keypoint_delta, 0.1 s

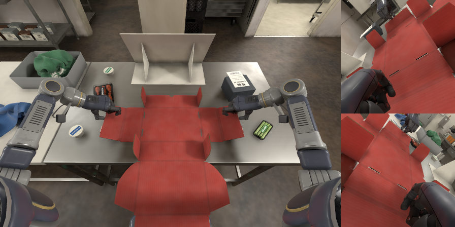R 276 566 374, -16 99 4, -97 -17 18, 33, tips 15 12 108, 16 77 108, 6 44 74, -10 40 66, -21 39 59. L -266 567 376, 17 99 4, -97 17 -17, 34, tips 16 -12 108, 16 -76 107, 6 -44 74, -10 -40 66, -21 -39 60. Base. Head 0 55. Camera 605, 0 82 57, 100 0 0

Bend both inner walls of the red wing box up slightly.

R465489500487499499503500496t502508496i500500500m500500500l500500500 L534489498515499502498500498t500491496i500499501m500500500r500500501l500500500 B500500500
